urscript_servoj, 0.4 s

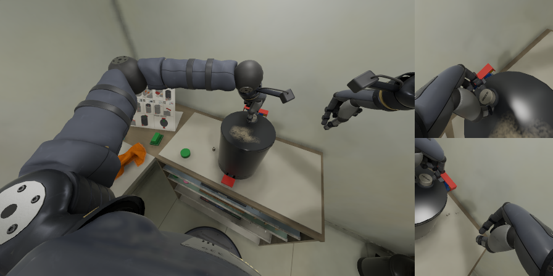R joints 91 51 -70 114 73 -83 45, 531 -172 350, -1 0 -100, 96 29 -1, 0, tips 15 38 125, 16 56 125, 7 44 74, -10 40 66, -22 39 59. L joints 94 30 -88 105 61 -75 66, 562 37 277, 0 -1 -100, -97 22 -1, 19, tips 15 -24 124, 15 -70 126, 7 -45 63, -10 -41 56, -22 -41 52. Torso joints 774. Base. Camera 120 31 640, 58 26 -77, 41 -91 0
servoj([1.5819, 0.8945, -1.2177, 1.9854, 1.2725, -1.4432, 0.7793]) # right
rq_move(255) # right
set_thumb([0.015, 0.038, 0.125]) # right
set_index([0.016, 0.056, 0.125]) # right
set_middle([0.007, 0.044, 0.074]) # right
set_ring([-0.010, 0.040, 0.066]) # right
set_little([-0.022, 0.039, 0.059]) # right
servoj([1.6442, 0.5225, -1.5435, 1.8360, 1.0641, -1.3162, 1.1593]) # left
rq_move(204) # left
set_thumb([0.015, -0.024, 0.124]) # left
set_index([0.015, -0.070, 0.126]) # left
set_middle([0.007, -0.045, 0.063]) # left
set_ring([-0.010, -0.041, 0.056]) # left
set_little([-0.022, -0.041, 0.052]) # left
set_torso([0.774])
set_base([0.000, 0.000, 0.0000])

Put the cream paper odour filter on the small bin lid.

set_thumb([0.015, 0.038, 0.124]) # right
set_index([0.017, 0.056, 0.126]) # right
set_middle([0.007, 0.044, 0.073]) # right
set_ring([-0.010, 0.041, 0.066]) # right
set_little([-0.021, 0.039, 0.059]) # right
rq_move(185) # left
set_thumb([0.015, -0.018, 0.124]) # left
set_index([0.015, -0.076, 0.126]) # left
set_middle([0.007, -0.043, 0.073]) # left
set_ring([-0.010, -0.040, 0.064]) # left
set_little([-0.021, -0.039, 0.057]) # left
